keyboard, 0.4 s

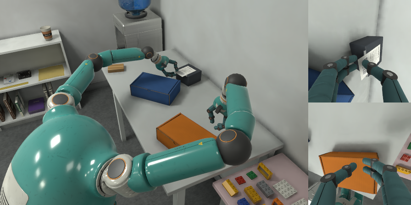R 230 713 757, -16 97 18, 64 24 -73, 13, tips 0 -15 145, 12 15 147, -12 15 147. L 93 772 1290, 66 70 26, 66 -71 25, 11, tips 0 14 146, 12 -14 147, -12 -14 147. Base. Camera 855, -3 62 79, 100 4 0

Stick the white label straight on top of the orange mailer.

L> d16 r2 s9 x11 thumb 0 -4 0 index 0 5 0 middle 0 3 1
